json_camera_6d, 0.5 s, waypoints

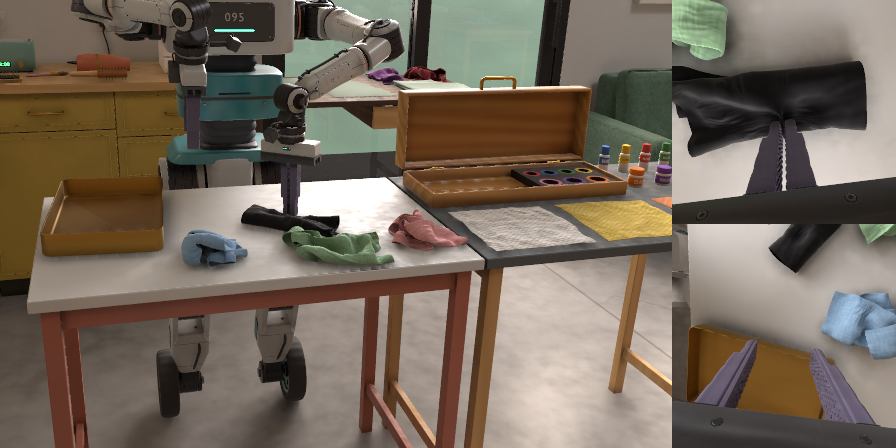R -301 -187 1610, -10 82 57, 24 57 -78, 65. L -105 -32 1779, -3 94 35, -94 -14 30, 5. Base. Camera 618, 3 -94 -35
{"right": {"position": [-0.301, -0.187, 1.610], "rotation": [0.966, -0.053, 0.253, 0.237, 0.573, -0.785], "gripper": 0.065}, "left": {"position": [-0.105, -0.032, 1.779], "rotation": [-0.333, 0.321, -0.887, -0.943, -0.140, 0.303], "gripper": 0.005}, "base": [0.000, 0.000, 0.000]}

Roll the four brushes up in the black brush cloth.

{"right": {"position": [-0.301, -0.187, 1.610], "rotation": [0.965, -0.059, 0.256, 0.243, 0.567, -0.787], "gripper": 0.065}, "left": {"position": [-0.105, -0.034, 1.778], "rotation": [-0.335, 0.319, -0.887, -0.942, -0.143, 0.305], "gripper": 0.000}, "base": [0.000, 0.000, 0.001]}
